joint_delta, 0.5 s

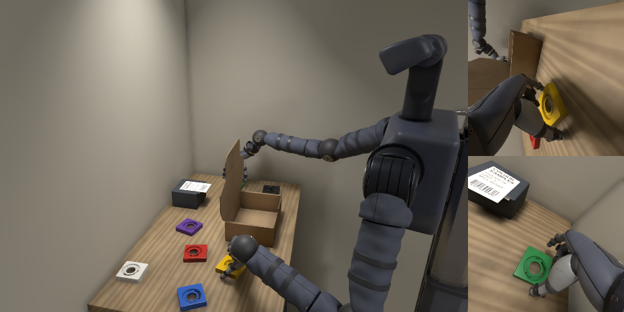R joints 54 21 -25 44 47 -57 -8, 739 -274 899, -2 16 -99, 99 16 0, 61, tips 15 -5 124, 15 98 125, 6 43 74, -10 41 66, -22 39 60. L joints -2 24 1 111 59 -72 -94, 476 221 866, 57 0 -82, -1 100 0, 61, tips 15 5 124, 15 -99 125, 6 -44 74, -10 -40 66, -22 -39 60. Torso joints 760. Base. Camera 31 1006 1618, 45 -81 -39, -87 -48 0

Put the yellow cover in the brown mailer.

Rt500500500i500500500m500500501r500500500l500500500 L500500500500500500500471t500478501i500523500m500500498r500499497l501500498 B500500500
